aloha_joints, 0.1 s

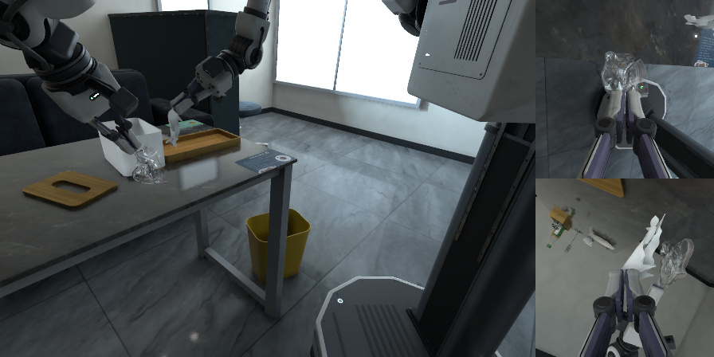R joints 124 -6 108 137 -50 -22, 660 -97 949, 66 56 -50, -75 42 -52, 2. L joints 105 -5 42 32 -74 -45, 698 93 928, -17 -48 -86, -56 -67 48, 2. Torso joints 659. Camera 479 547 1096, -3 -89 -45, -100 2 4
[1.829, -0.081, 0.740, 0.561, -1.284, -0.790, 0.02, 2.164, -0.099, 1.892, 2.384, -0.871, -0.387, 0.02, 0.659]

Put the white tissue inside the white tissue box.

[1.828, -0.081, 0.736, 0.560, -1.285, -0.789, 0.00, 2.217, -0.068, 1.782, 2.252, -0.612, -0.178, 0.01, 0.659]
